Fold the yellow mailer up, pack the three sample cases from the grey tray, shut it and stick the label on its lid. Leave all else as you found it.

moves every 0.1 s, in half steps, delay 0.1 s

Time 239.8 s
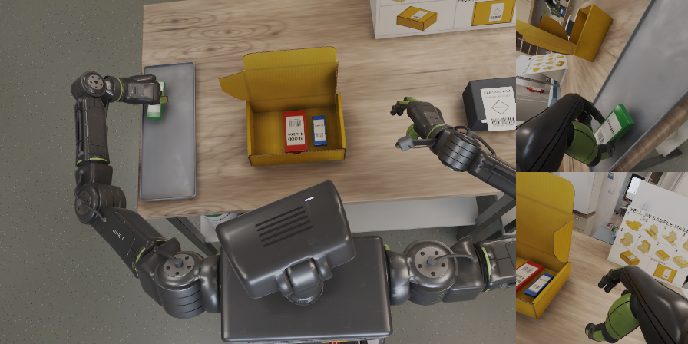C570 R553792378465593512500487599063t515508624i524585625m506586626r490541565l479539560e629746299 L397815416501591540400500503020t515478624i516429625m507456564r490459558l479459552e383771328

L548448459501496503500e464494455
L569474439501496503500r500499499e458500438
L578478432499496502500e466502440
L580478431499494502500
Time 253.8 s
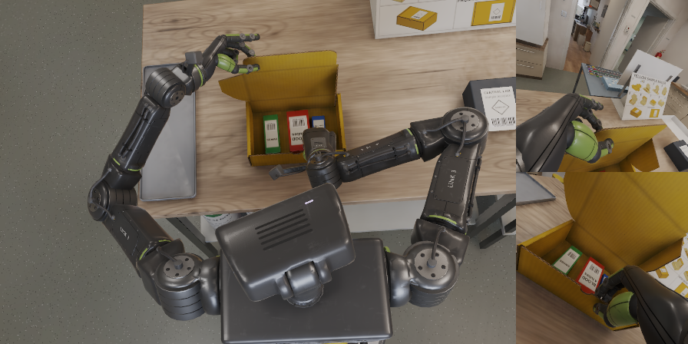C570 R502812371498600508495492600000t516541624i525552624m507552624r490543556l478542551e578760359 L470759407587550503505497400033t515472624i523398626m507449625r490460566l479461559e390777332

Lt500496500
hold
L500500504t500497500
L499500506t500497500
Lt500497500
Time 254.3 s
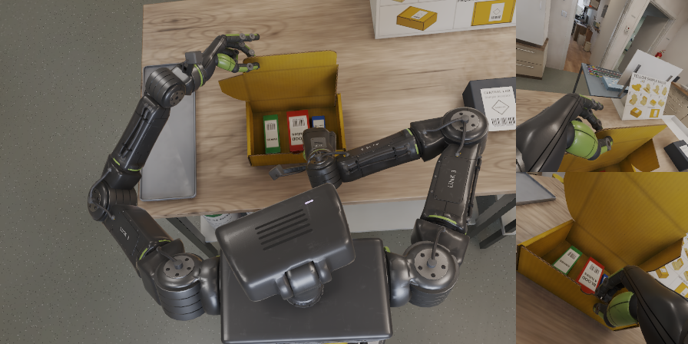C570 R502812371498600508495492600000t516541624i525552624m507552624r490543556l478542551e578760359 L470759407587550503505497400029t515468624i523398626m507449625r490460566l479461559e390777332

L502500504t500497500
Lt499496500
Lt500492497i500503501m499504498r500500499
Lt502478491i500511503m499511494r500500497l500499498
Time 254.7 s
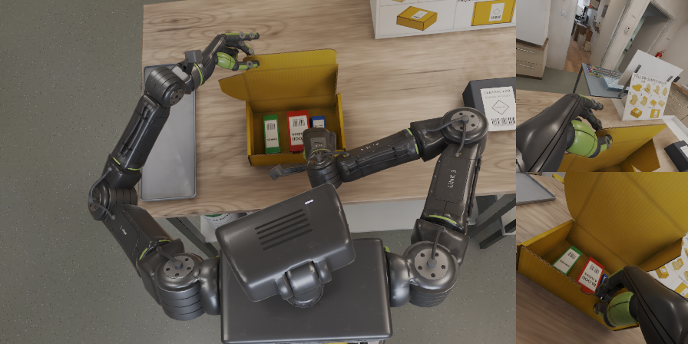C570 R502812371498600508495492600000t516541624i525552624m507552624r490543556l478542551e578760359 L470759408587550503505497400026t515465625i523398626m507449625r490460566l479461559e390777332

Lt505467482i499519503m498518489l501500497
Lt505468482i499517502m497520487r500500497l501499497
Lt504469483i499512501m496521487r500500497l501499497
Lt504471484m497522486r500500497
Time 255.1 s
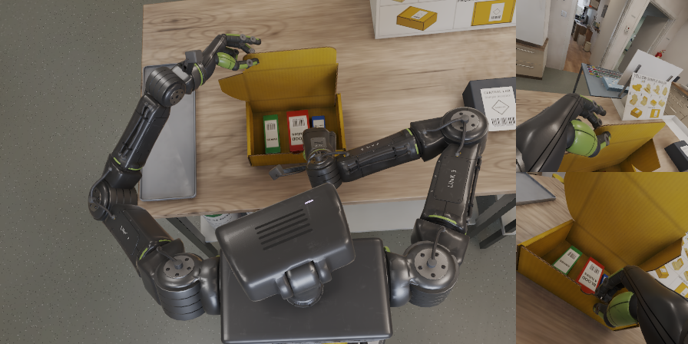C570 R502812371498600508495492600000t516541624i525552624m507552624r490543556l478542551e578760359 L470759408587550503505497400011t516459622i523417629m507448625r490460562l479460556e390777332

Lt504472485i500503500m497523486r500500497l500500498
Lr500499497l500500498
L500500500502500501500
L501500494513500501500t504471484i500501500m497524485r500499498l500499498
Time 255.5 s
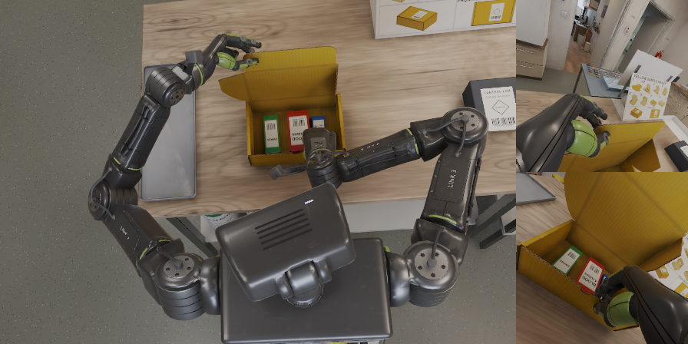C570 R502812371498600508495492600000t516541624i525552624m507552624r490543556l478542551e578760359 L470759408586550503505498400009t516459622i523422629m507448626r490459559l479460553e390777332

L500500488523500500500
L501500487528500500500
L501502487527500502500t504472485r499499499l500499499
L501502487528500503500
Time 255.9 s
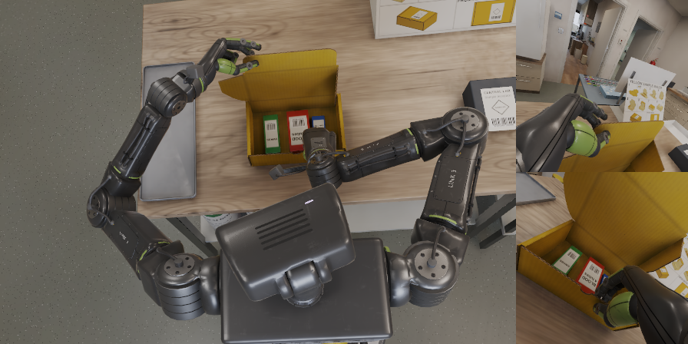C570 R502812371498600508495492600000t516541624i525552624m507552624r490543556l478542551e578760359 L470759406586549512505516401008t516458622i523422629m506448626r490459557l479459552e387782326

L502504489530500501500m497525484r500499499
L502506489528500500500
L503506488528500500500
L503508488531502502500
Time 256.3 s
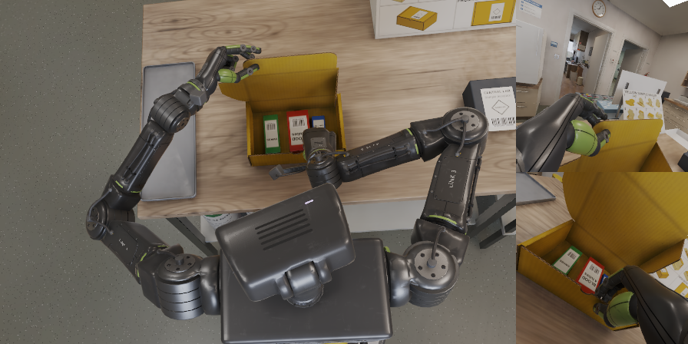C570 R502812371498600508495492600000t516541624i525552624m507552624r490543556l478542551e578760359 L470760403585546523505538408006t517457622i523422629m506449626r490458556l478458551e386787320

L503512488533502503500t501474486m497525483r499499499
L503514488534500502500
L503516488532500501500t500477487i500500499m497526482
L503518490532500501500
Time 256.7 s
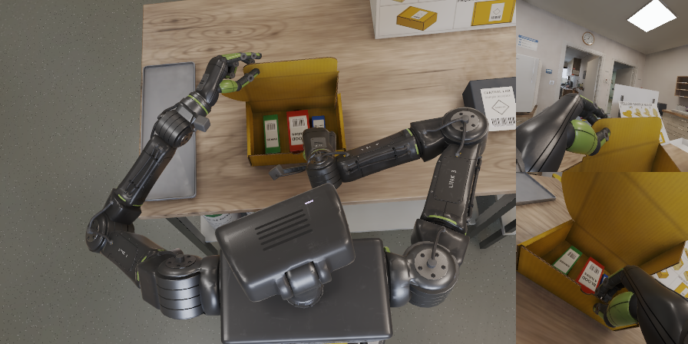C570 R502812371498600508495492600000t516541624i525552624m507552624r490543556l478542551e578760359 L470761400585540535504561421004t518454621i523423629m506449626r490457556l478458551e385791313

L502520492533500503500t499476488i500504498m496528481
L503522495533500503500t499468488i500510496
L505524496534500502500t497470488m496529480
L506526494531500502500t496471486i500504498m495532478
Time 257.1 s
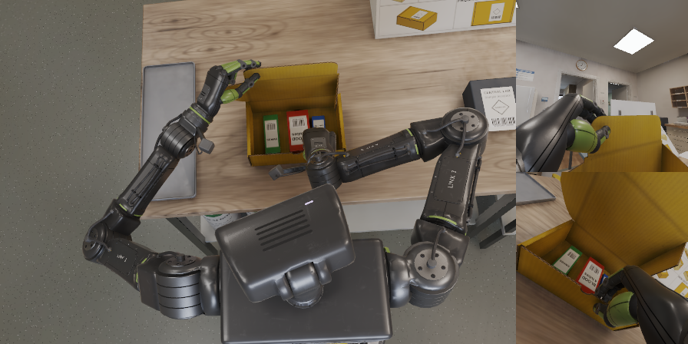C570 R502812371498600508495491600000t516541624i525552624m507552624r490543556l478542551e578760359 L470762398584529545503580441000t521449622i523429626m507447627r489457556l478458551e383790309

L507528497531500502500t495472484m495533476
L507530500533500503500
L508532502533500503500t493475486
L507534504530500504500
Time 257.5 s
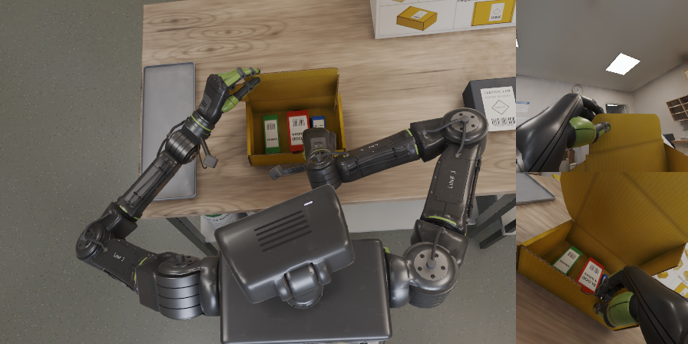C570 R502812371498600509495491600000t516541624i525552624m507552624r490543556l478542551e578760359 L470764396584517551502594465000t522445622i523424625m507446628r489457556l478458551e381789309

L508536507530500504500t491477487i500509499
L507538509530500504500t498471481i499509499m496527484
L508540510528500503500
L507534511515498502500
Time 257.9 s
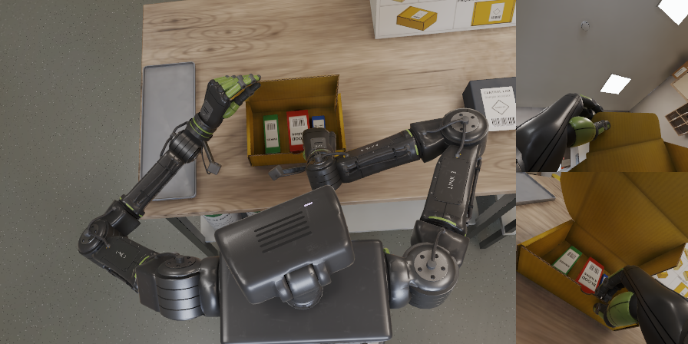C570 R502812371498600509495491599000t516541624i525552624m507552624r490543556l478542551e578760359 L470767394585504553501600490000t524441620i523421625m507445629r489457556l478458551e384790312

hold
hold
L508526514
L508528514
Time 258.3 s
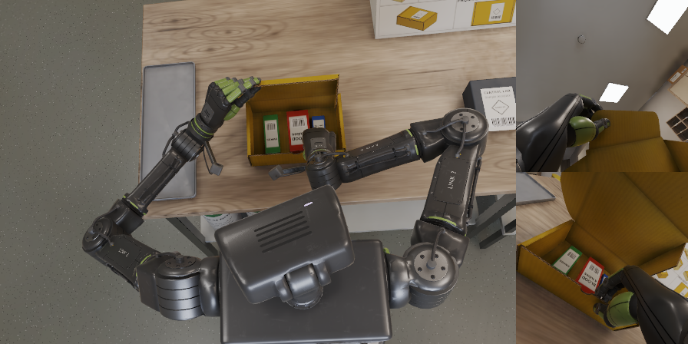C570 R502812371498600509495491600000t516541624i525552624m507552624r490543556l478542551e578760359 L470767394584501554501600496000t525440620i523420625m507444629r489457556l478458551e384791312

L508530514
L508532514
L508534514
L508536514
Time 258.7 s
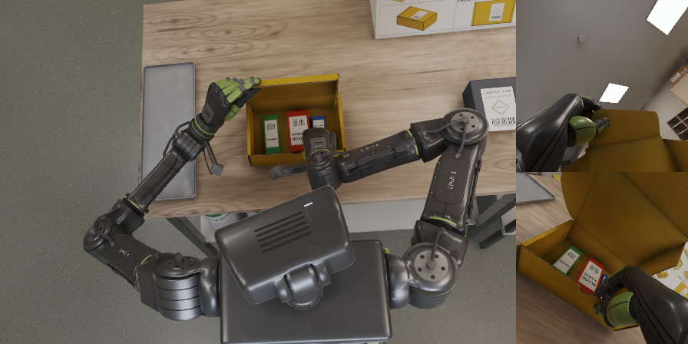C570 R502812371498600509495491599000t516541624i525552624m507552624r490543556l478542551e578760359 L470768395584500554501600497000t525439619i523420625m507443630r489457556l478458551e385791312

L507536516t495478485m496531482
L507534516
hold
L506532513
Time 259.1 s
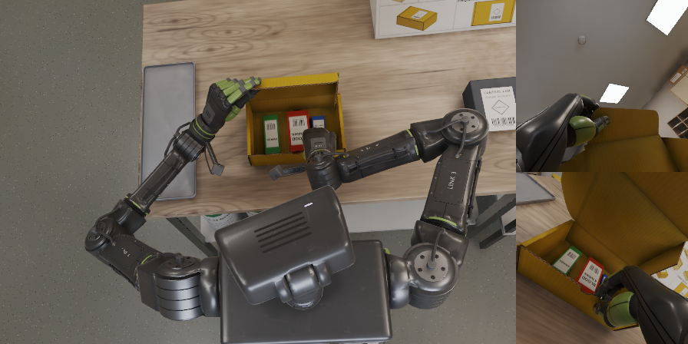C570 R502812371498600509495491599000t516541624i525552624m507552624r490543556l478542551e578760359 L470770395584500554502600497000t526436618i522421625m507441631r489457556l478458551e385792312

L506530513
hold
hold
L506532513
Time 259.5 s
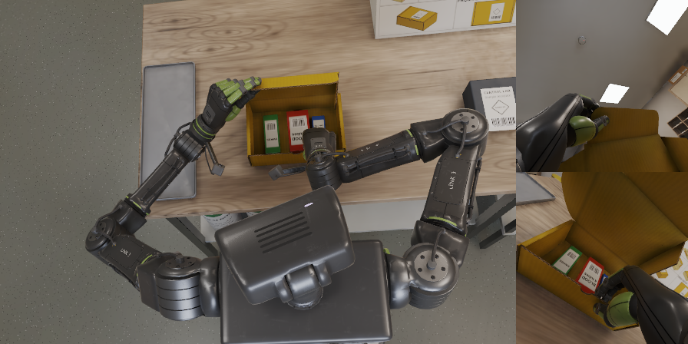C570 R502812371498600509495491600000t516541624i525552624m507552624r490543556l478542551e578760359 L470770395584500554502600497000t526436618i522421625m507440631r489457556l478458551e386792312

L506534513
L506536513
L507538511
L507538511
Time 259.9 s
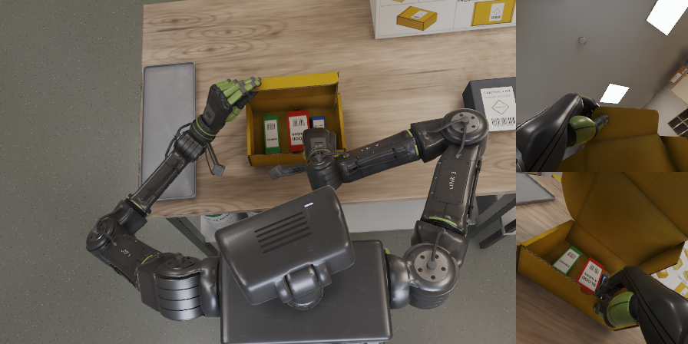C570 R502812371498600509495491599000t516541624i525552624m507552624r490543556l478542551e578760359 L470771395584499554502600498000t526434617i522422625m507438632r489457556l478458551e386792312

L506540513
L506540513
L507540511
L507540511t494483488m496539478
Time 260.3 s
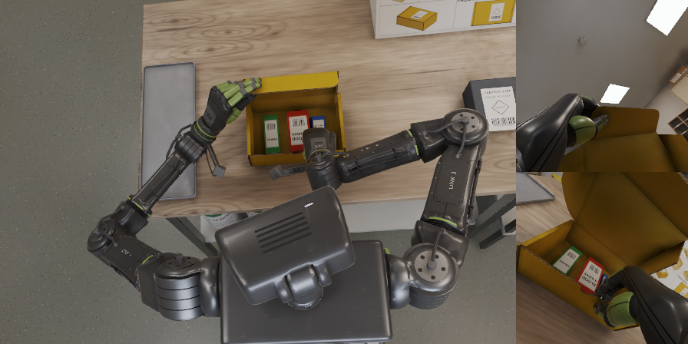C570 R502812371498600509495491599000t516541624i525552624m507552624r490543556l478542551e578760359 L470772395584499554502600498000t526434616i522423625m507434632r489457556l478458551e386793312

L506540513
L506538513
hold
hold
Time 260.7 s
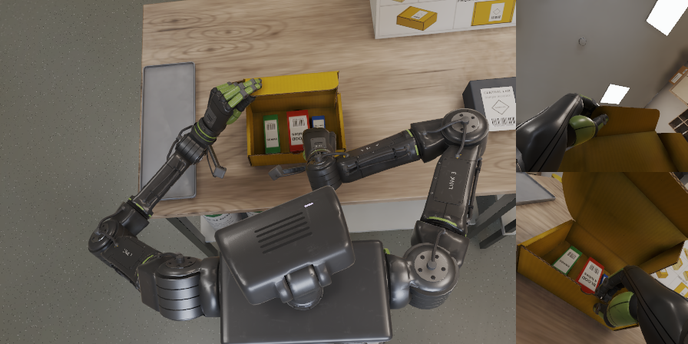C570 R502812371498600509495491600000t516541624i525552624m507552624r490543556l478542551e578760359 L470773395584498555503600499000t527433616i522422625m507432633r489457556l478458551e387793311

hold
L506536513503502507500
L506538513517502507500
R503528502 L507538516522500506500
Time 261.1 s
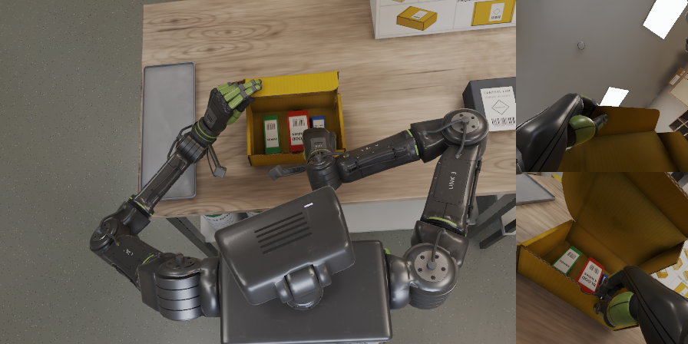C570 R502812371498600509495491599000t516541624i525552624m507552624r490543556l478542551e578760359 L470774395584494554502600508000t526433616i522422625m507431633r489457556l478458551e388794313

L507538516522500506500
L507536516524502507500
L507534516524502507500
L507532516524500507500
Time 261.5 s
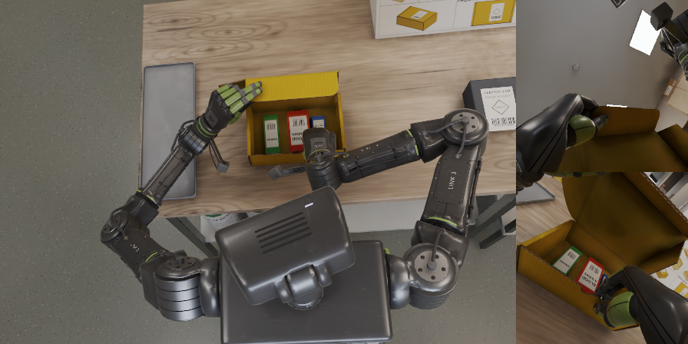C570 R502812371498600509495491600000t516541624i525552624m507552624r490543556l478542551e578760359 L470776396584482552501595532000t526433616i522423625m507432633r489457556l478458551e394796319

L507532516521500508500
L506528513510502506500
hold
hold
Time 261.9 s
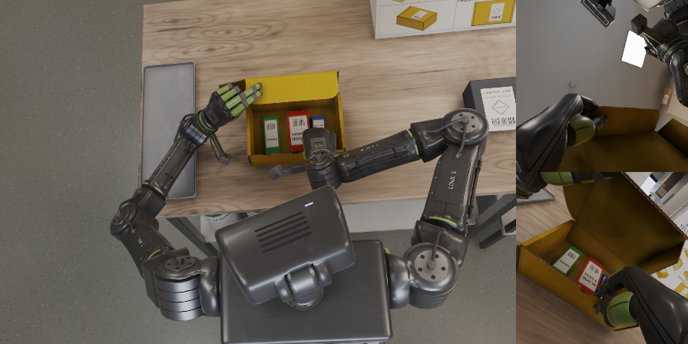C570 R502812371498600509495491600000t516541624i525552624m507552624r490543556l478542551e578760359 L470777396584476549500590544000t526433616i522423625m507432633r489457556l478458551e397796322

L506512510478500506500t497488492i500507499m498531487
L506504510463500504500t498496498i500502500m500512497
L505500508459500503500t500501500i500499500m501499500
L504494505459500503500t500503499i500497500m501497499
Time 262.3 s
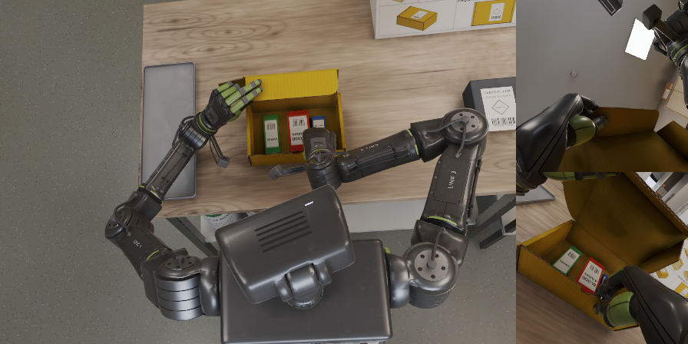C570 R502812371498600509495491600000t515541624i525552624m507552624r490543556l478542551e578760359 L470776397584486552500596527000t526434617i522422626m506430633r489457556l478458551e393795318

L504488505460500502500t499505499i500496500m500496499
R504526500 L504484505461500500500t495529505i501484500m500489494r500502504l501502503
L501482505462500498500t493544508i501474498m500481493r500501504l500501503
L500480504463498499500t492546507i502475496m500486494r500502507l501502506
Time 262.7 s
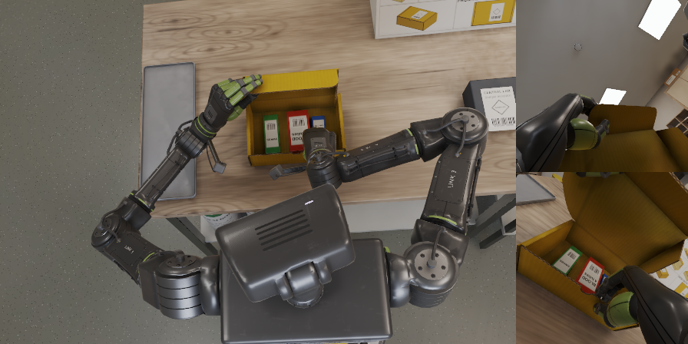C570 R502812371498600508495492600000t516541624i525552624m507552624r490543556l478542551e578760359 L470773397584501554500600498034t522460622i522403626m506418628r490459559l478460553e387793313

L501480503463498499500t494531503i502484495m500495498l500501503
L499480502464500497500i501497499m500502500r500500503l500500503
L499480502466500498500t498506500i500504502r500500502l500500502
L501478503466500498500t499503500i500509504r500500502l501501502
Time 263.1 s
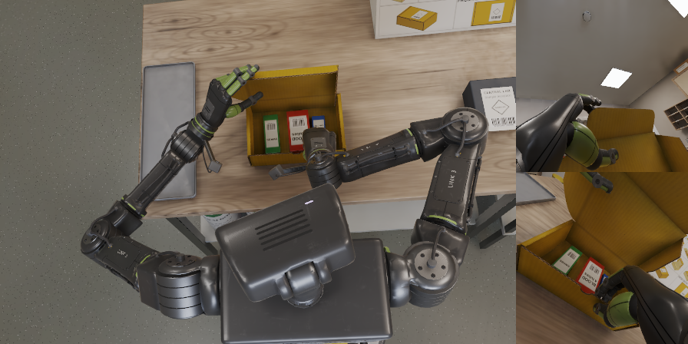C570 R502812371498600508495492600000t516541624i525552624m507552624r490543556l478542551e578760359 L470769397584514552501596471073t516490625i524390623m506413626r490459564l478460558e382790310

L501480503464500497500i500510503m500501500l501500501
L498480503464498497500i500506501r500500502l501500501
L489482503469498501500i500506500l500500501
L479486504474500501500i500509500
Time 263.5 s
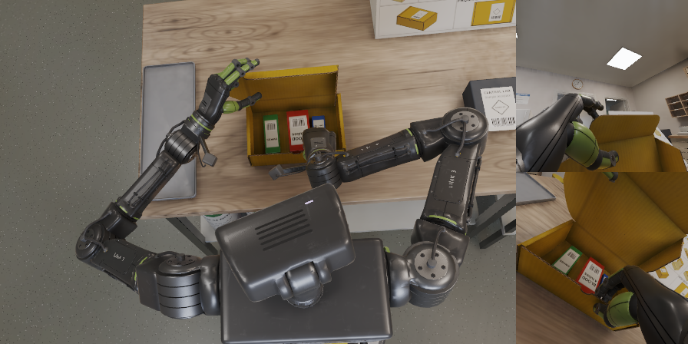C570 R502812371498600508495492600000t516541624i525552624m507552624r490543556l478542551e578760359 L469765396585526546502585448069t515492625i524401625m506414626r490460566l479461559e380788308

L465490505478500498500i500511500
L452492506482500499500i500510500
L448496506482500499500
L445498507479500499500
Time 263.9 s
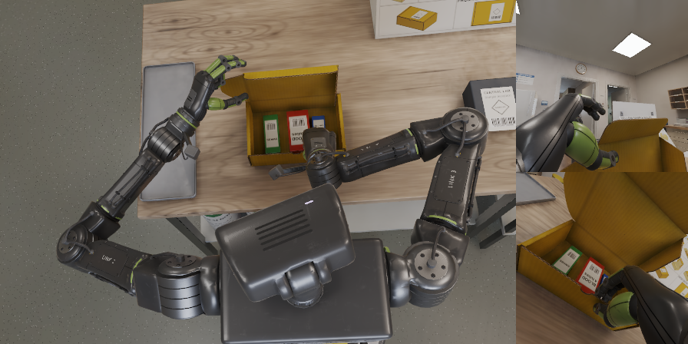C570 R502812371498600508495492600000t516541624i525552624m507552624r490543556l478542551e578760359 L460763397585532542503576435063t515492625i524414625m506414626r490460566l478461560e372776305

L446500510474500501500
L445502514470498499500
L448504513469498498500
L454504510470500499500
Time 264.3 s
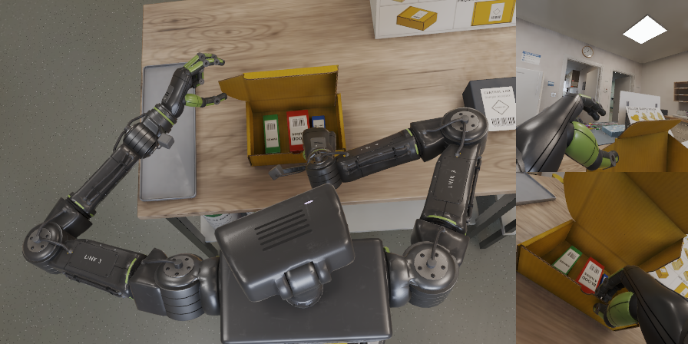C570 R502812371498600508495492600000t516541624i525552624m507552624r490543556l478542551e578760359 L448764398585539534504561421063t515492625i524414625m506414626r490460566l478461560e365756302

L458506512472500500500
L460516520470500499500e496452502
Re499514497 L465526528466500498500e504458516
Re497502501 L476544541463500499500
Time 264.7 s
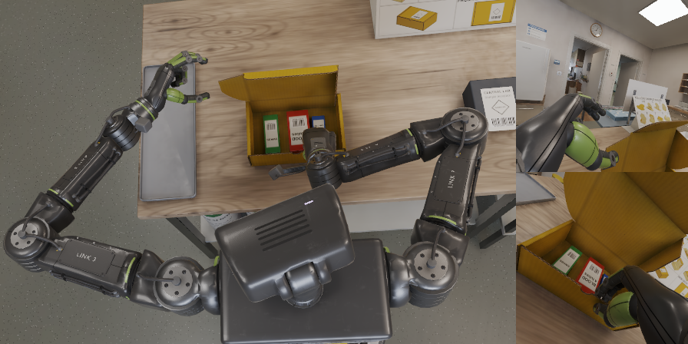C570 R502812371498600508495491600000t515541624i525552624m507552624r490543556l478542551e578760359 L439768402586545524504542409063t515492625i524414625m506414626r490460566l478461560e365744303

L485556554463500499500
L490564557463500499500
L490562557463498499500
L490562557463498499500
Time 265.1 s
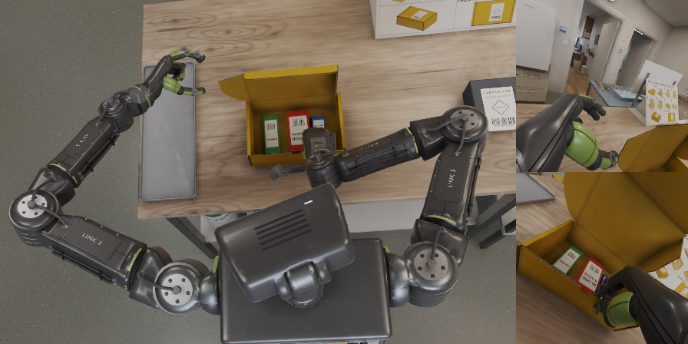C570 R502812371498600508495492600000t516541624i525552624m507552624r490543556l478542551e578759359 L435781413586549511504515401063t515492625i524414625m506414626r490460566l478461560e371737317

L491556550468500499500
L495534532481500500500
hold
hold
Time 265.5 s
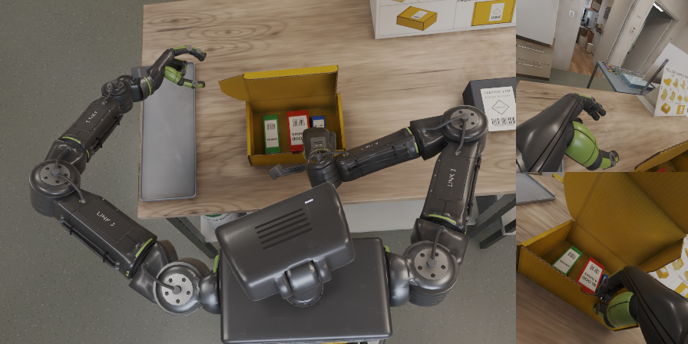C570 R502812371498600508495492600000t515540624i525552624m507552624r490543556l478542551e578759359 L434789419587550503504500400063t515492625i524414625m506414626r490460566l478461560e377736327

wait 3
L503500502
hold
L504500500
hold
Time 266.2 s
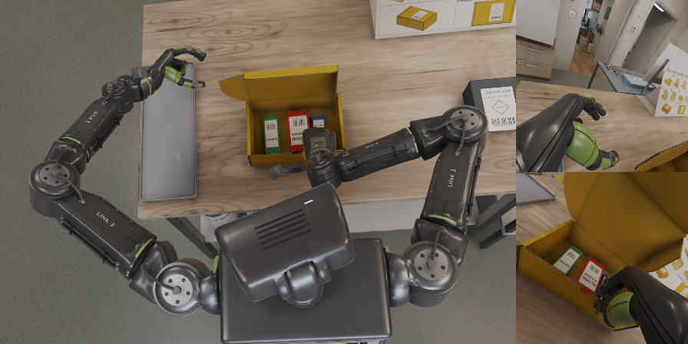C570 R502812371498600508495492600000t515540624i525552624m507552624r490543556l478542551e578759359 L434789419587550504504500400063t515492625i524414625m506414626r490460566l478461560e377736327

hold
hold
L507504504
L511510504
L514514504
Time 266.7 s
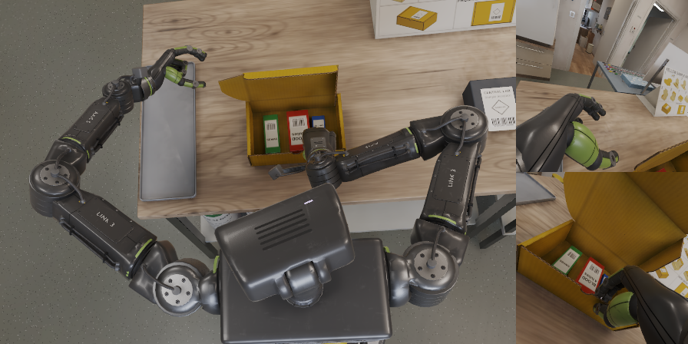C570 R502812371498600508495492600000t515540624i525552624m507552624r490543556l478542551e578759359 L435789419587550504504500400063t515492625i524414625m506414626r490460566l478461560e377736327

L513514501
L513514501
L515514502
L530514504
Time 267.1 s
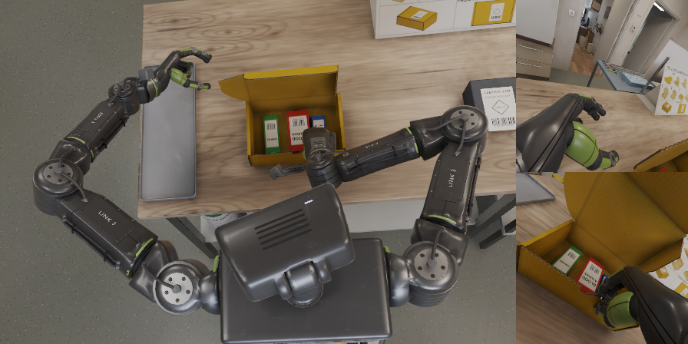C570 R502812371498600508495492600000t515540624i525552624m507552624r490543556l478542551e578759359 L438792420587550504504500400063t515492625i524414625m506414626r490460566l478461560e378738329

L545512506
L557510506
L559510502
L539508488
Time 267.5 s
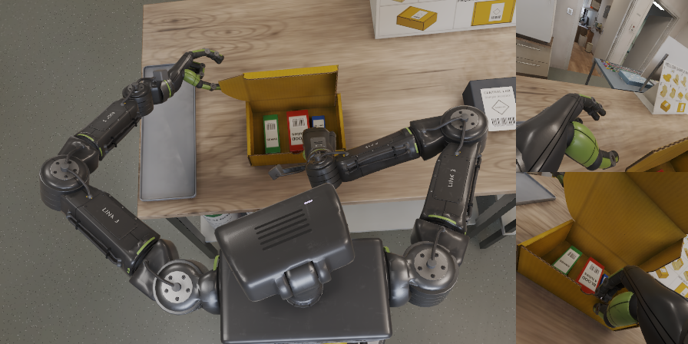C570 R502812371498600508495492600000t516540624i525552624m507552624r490543556l478542551e578759359 L448795420587550503504500400063t515492625i524414625m506414626r490460566l478461560e380741332

L520504475
L509500466
L509500461
L517498464
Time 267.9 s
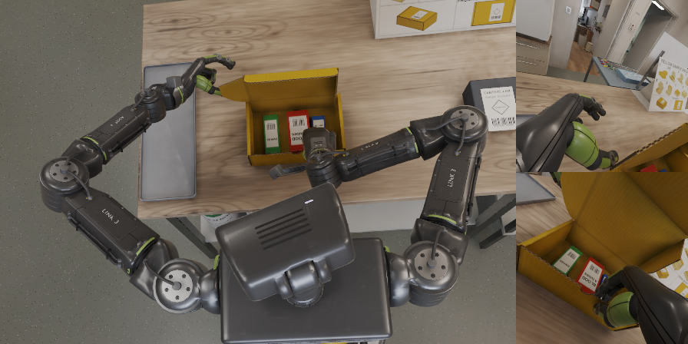C570 R502812371498600508495492600000t515540624i525552624m507552624r490543556l478542551e578759359 L452796414587550504504500400061t515490625i524414625m506414626r490460566l478461560e377741328

L525498466
L531494472t501505500
L535488476t503507500
L537476485t504508500
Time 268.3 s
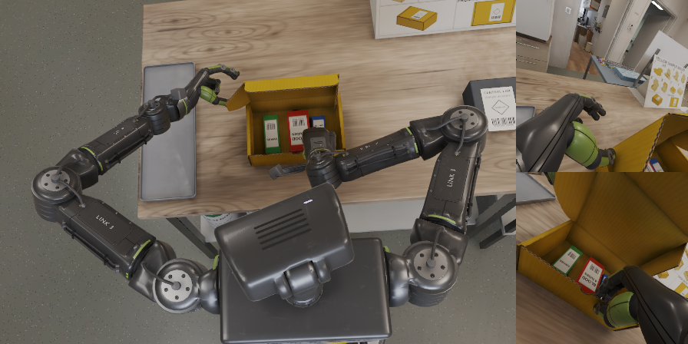C570 R502812371499600508495492600000t515540624i525552624m507552624r490543556l478542551e578759359 L456795408586550504504500400058t511487624i524414625m506414626r490460566l478461560e375742325

L533468492t506508500
L531466495t506507500
L531464499
L532464505t505502500
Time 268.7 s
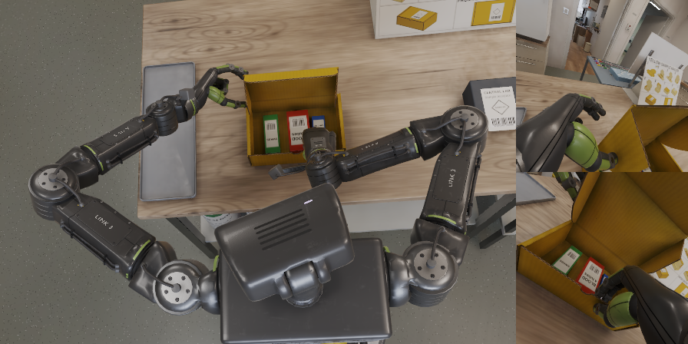C570 R502812371498600508495492600000t515540624i525552624m507552624r490543556l478542551e578759359 L462789405587550503504500400066t514495624i524414625m506414626r490460566l478461560e376737327

L531468511t504500500
L530478516t503498500
L530486520t502497500
L521492515t502496500
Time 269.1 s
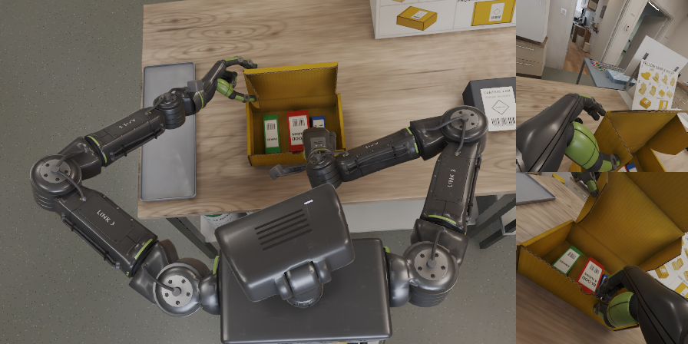C570 R502812371498600508495492600000t515540624i525552624m507552624r490543556l478542551e578759359 L468783407587550503504500400067t516497624i524414625m506414626r490460566l478461560e380732331

Lt502496500
Lt501495501
hold
Lt500497501i500503500m500504500
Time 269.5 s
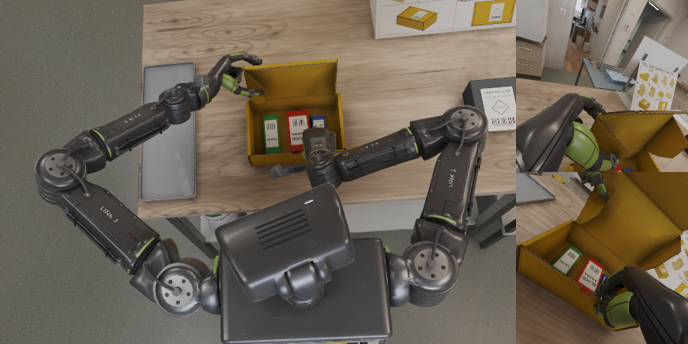C570 R502812371498600508495492600000t515540624i525552624m507552624r490543556l478542551e578759359 L470782409587550503504500400064t516493624i524414625m506414626r490460566l478461560e381732331

Lt499500500i500505500m500505500
L502502501i500505500m500505500
Lt499501500i500505500m500506500
Li500505500m500506500
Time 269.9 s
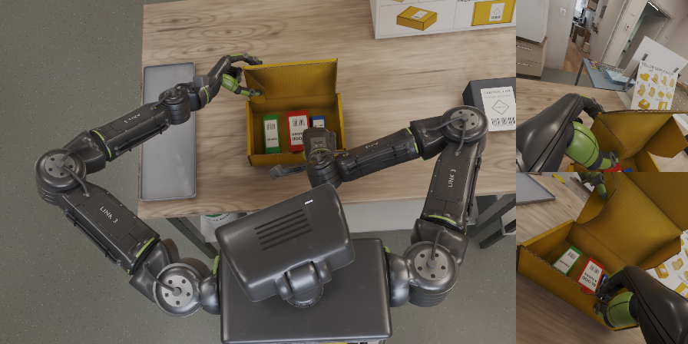C570 R502812371498600508495492600000t515540624i525552624m507552624r490543556l478542551e578759359 L470782408587550503504500400059t516494625i524419625m506419626r490460566l478461560e381732331

L502500501i500505500m500506500
Lt500501500i500505500m501506500
Li500505500m501506500
Li500505500m500506500
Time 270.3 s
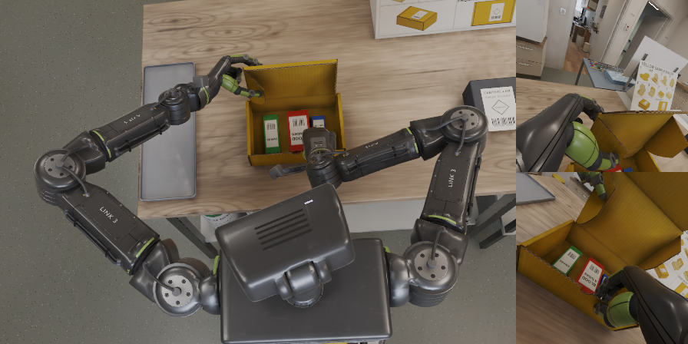C570 R502812371498600508495492600000t515540624i525552624m507552624r490543556l478542551e578759359 L470782408587550503504500400053t515495625i524426625m506427626r490460566l478461560e381732331

Li500505500m500506500
Li500505500m500506500
Li500505500m500506500
Li500505500m500506500
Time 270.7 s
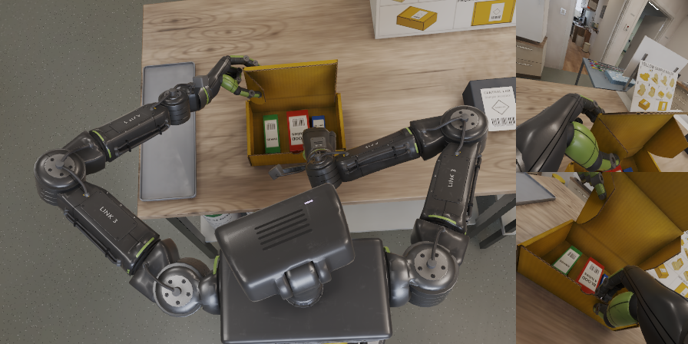C570 R502812371498600508495492600000t515540624i525552624m507552624r490543556l478542551e578759359 L470782408587550503504500400047t515496625i524432626m507435626r490460566l478461560e381732331

Li500505500m500506500
Li500506500m500506500
Li500506500m500506499
Li500506500m500506499
